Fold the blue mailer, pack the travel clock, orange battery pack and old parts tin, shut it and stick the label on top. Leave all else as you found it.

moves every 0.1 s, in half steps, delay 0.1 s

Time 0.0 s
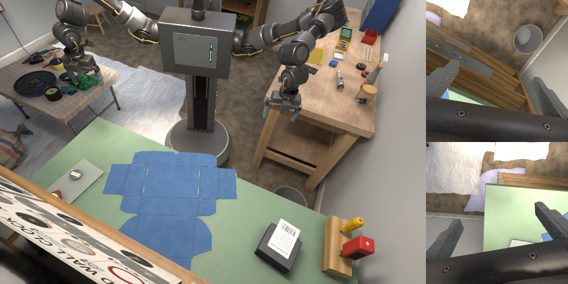C552 R368674460500600500599500486110e356587521 L575684427500600500599500487110e609597477

hold
R500496500 L500496500
R500486500e500486500 L500486500e500486500
R500472500e500472500 L500472500e500472500
R500460500e500460500 L500460500e500460500
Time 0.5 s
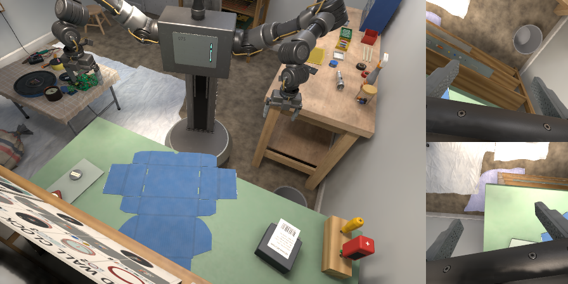C552 R368672460500600500599500486110e356586521 L575682427500600500599500487110e609596477

R500450500e504454502 L500450500e499454502
R500446500e504452502 L500444500e498450504
R501452503e501456503 L500452500e499454502
R500456500e500458500 L499456502e500456500
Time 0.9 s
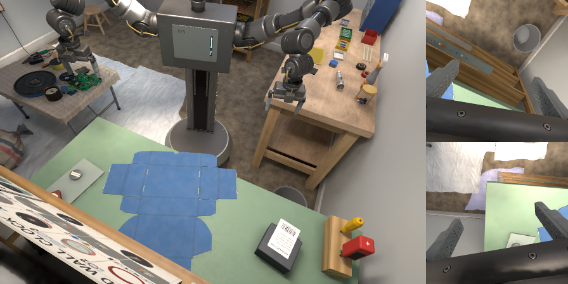C552 R368661460500600500599500486110e356577521 L575672427500600500599500487110e608586477

R500458500e500456500 L500458500e500458500
R500458500e500456500 L500458500e500458500
R500456500e500456500 L500458500e500456500
R500458500e498458499 L499458502e500456500
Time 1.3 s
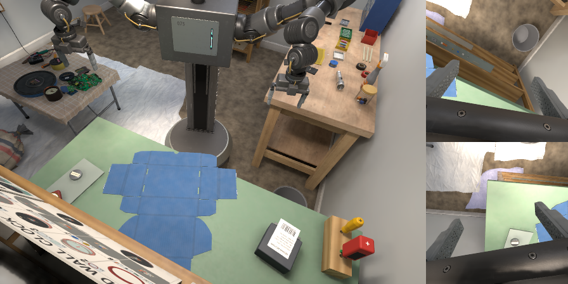C552 R368652460500600500599500486110e356568521 L575663427500600500599500487110e608577478

R500458500e500458500 L500458500e500458500
R500460500e500458500 L500460500e501460498
R500458500e500458500 L500458500e500458500
R502458501e498458499 L500458500e500458500
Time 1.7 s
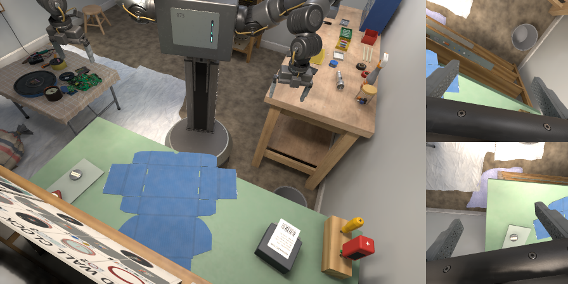C552 R368644460500600500599500486110e356559521 L575654427500600500599500487110e608569477

R500462500e496460498 L500462500e501460498
R499474502e495466497 L500474500e503468495
L500488500
R500498500
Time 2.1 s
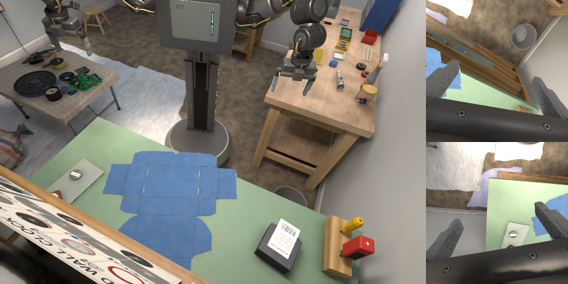C552 R368637460500600500599500486110e356551521 L575648427500600500599500487110e609560477

hold
hold
hold
hold
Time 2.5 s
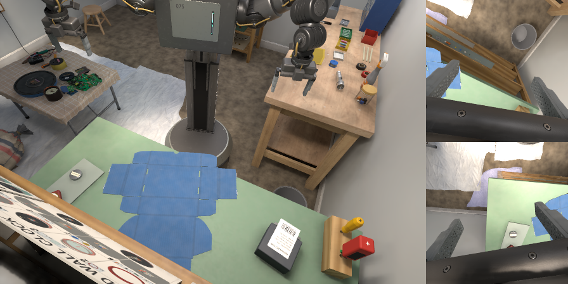C552 R368637460500600500599500486110e356551521 L575648427500600500599500487110e609560477

B500500501
B500500503
B500500505
hold
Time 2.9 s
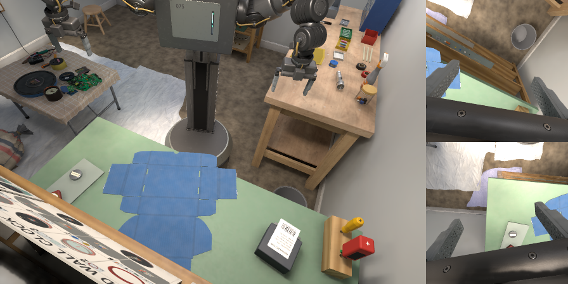C552 R368637459500600500599500487110e356551520 L575648427500600500599500487110e609560477

B500500502
B500500502
B500500504
B500500506
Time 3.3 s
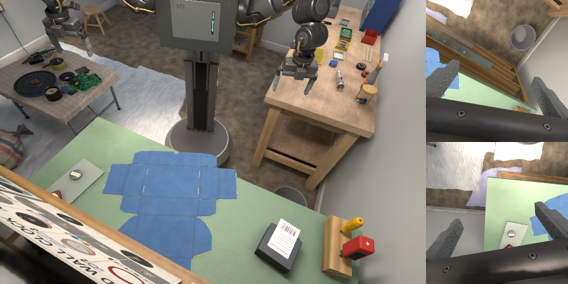C552 R369637458500600500599500488110e356551519 L577648428500600500599500488110e610560478

B500500507
B500500508
B500500510
B500500511
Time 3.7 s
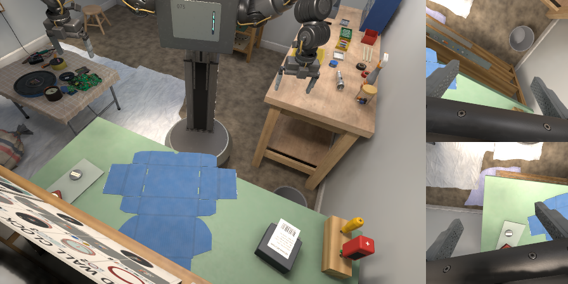C552 R371637456500600500600500490110e357551516 L579648430500600500600500490110e611560481

B500500512
B500500513
B500500514
B500500515
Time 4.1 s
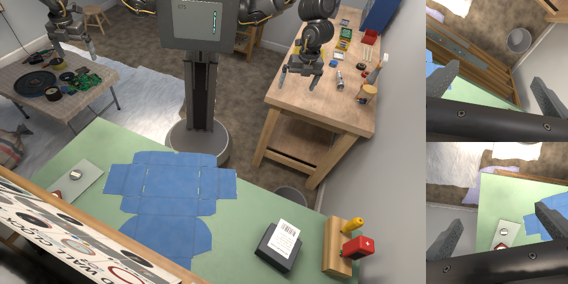C552 R375637451500600500600500494110e358551512 L584648434500600500600500494110e613560485

B500500516
B500500517
B500500517
B500500517
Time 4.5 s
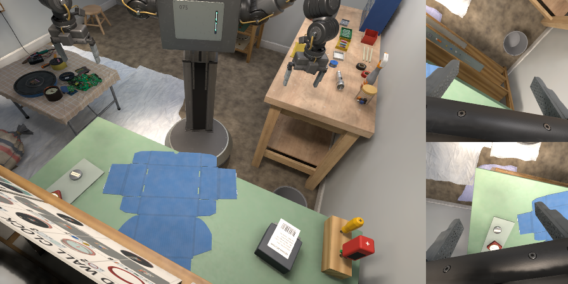C552 R380637446500600500600500499110e360551505 L589648439500600500600500499110e616560492

B500500517
B500500517
B500500517
B500500517
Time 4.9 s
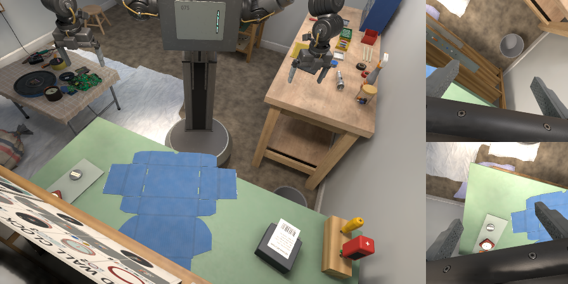C552 R385637441500600500600500504110e362551499 L595648444500600500600500504110e619560499

B500500518
B501500519
R499500502 L500498504 B503500521
B503500521
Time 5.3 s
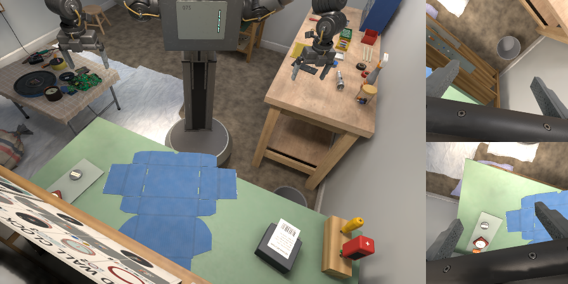C552 R390637437500600500600500508110e364551495 L600648449500600500600500508110e621560505

B503500520
B502500517
L485494519 B501500515
L487492523 B499500512
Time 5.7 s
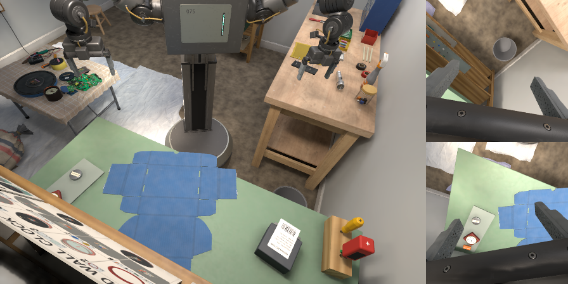C552 R397638428500600501599500514110e365551490 L605649452500600501599500514110e624560515

B497500510
B497500507
B498500506
B498500505
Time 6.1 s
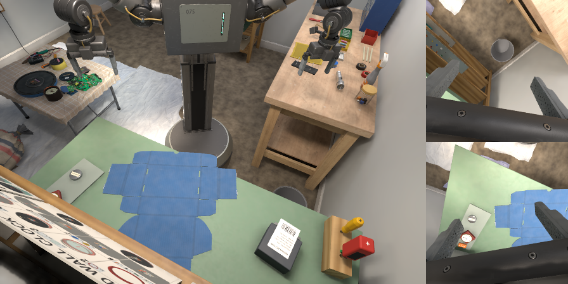C552 R401636428500600500599500517110e365551489 L608648458500600500599500517110e627560523

B499500504
hold
B500500500
hold
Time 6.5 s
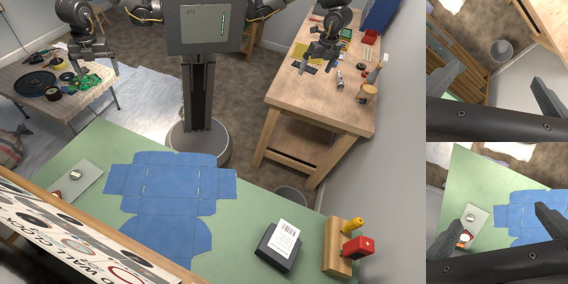C552 R401637427500600500598500518110e366551488 L608648459500600500598500518110e627560525

L502500508
R499498506
hold
hold
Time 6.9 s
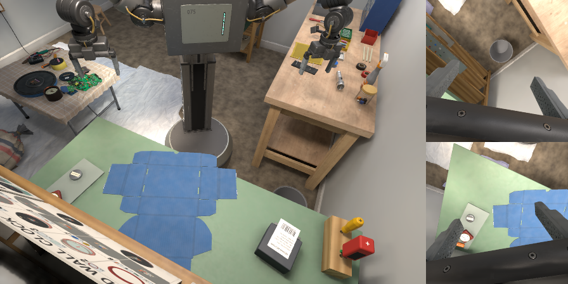C552 R402637427500600500598500518110e366551488 L609648460500600500598500518110e627560525

hold
hold
hold
R500502504 L500502504500500500500
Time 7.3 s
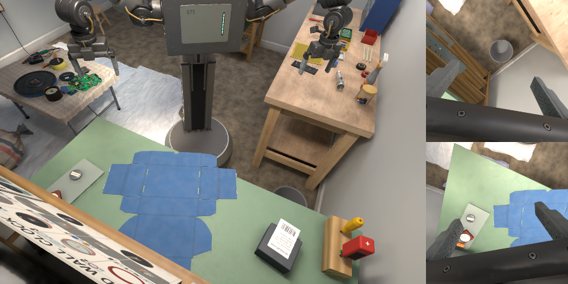C552 R401637427500600500598500518110e366551488 L608648459500600500598500518110e627560525

R498504504500500500500
hold
R497500505
hold
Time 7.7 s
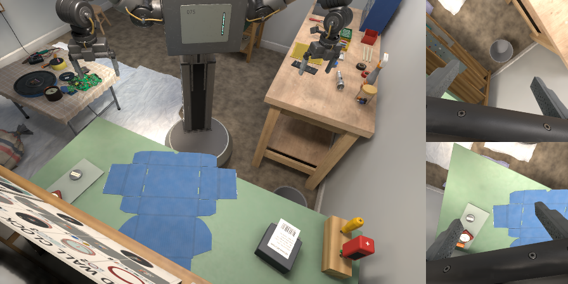C552 R401637427500600500598500518110e366551488 L608648459500600500598500517110e627560525

hold
hold
L497500505
hold
hold
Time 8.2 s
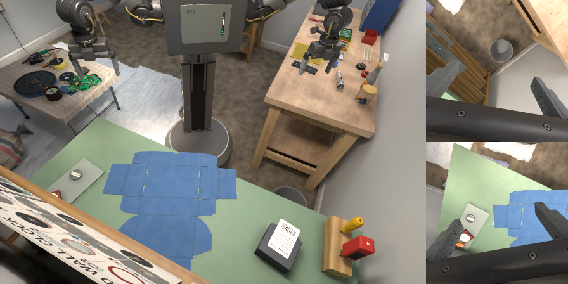C552 R401637427500600500598500518110e366551488 L608648459500600500598500517110e627560525

R498504504500500500500 L497502505
L497502505500500500500
R499502506
hold
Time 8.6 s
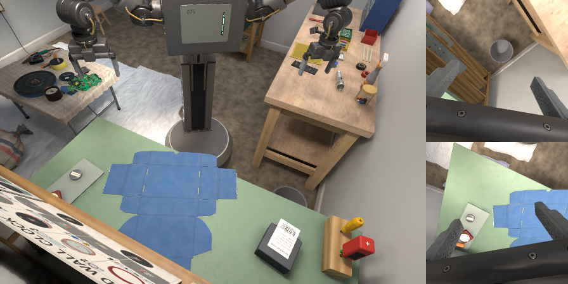C552 R401638427500600500598500519110e366551487 L608648459500600500599500517110e627561524

hold
R497498505
hold
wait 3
R497500505500468500495e524510445 L499498506500534500495
